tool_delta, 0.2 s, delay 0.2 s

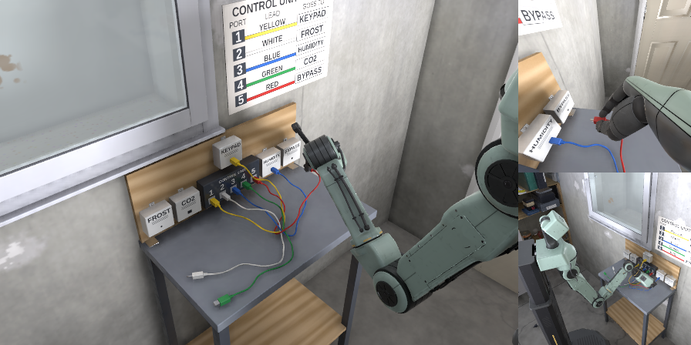R 151 719 1048, -36 79 50, 83 3 55, 0, tips 20 42 148, 23 68 150, 8 54 76, -14 52 67. Base. Camera 834, -1 58 82, 100 1 0

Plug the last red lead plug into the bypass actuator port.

R540538564499501500499t502514496i502485495m500500500r500500500 B500500500
